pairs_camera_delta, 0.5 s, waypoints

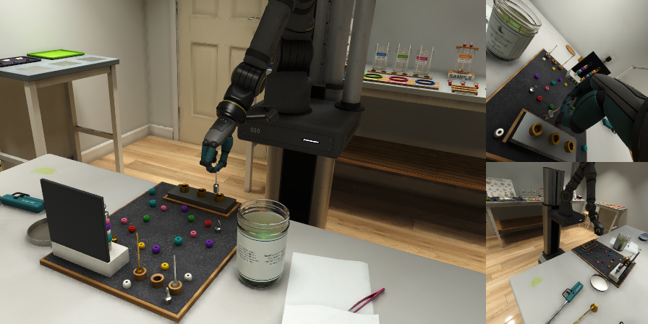R -59 22 830, -12 95 29, -57 18 -80, 0, tips 15 32 90, 16 44 92, 5 36 60. Base. Camera 1201, 4 -92 -40

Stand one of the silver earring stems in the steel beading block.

position x=+6 y=+1 z=+21 rotation rx=+0.4 ry=+0.1 rz=-0.1 thumb thumb_x=+0 thumb_y=+2 thumb_z=-1 index index_x=+0 index_y=-2 index_z=-1 middle middle_x=+0 middle_y=+0 middle_z=+1 | base forward=+0 left=+0 turn_left=+0.0
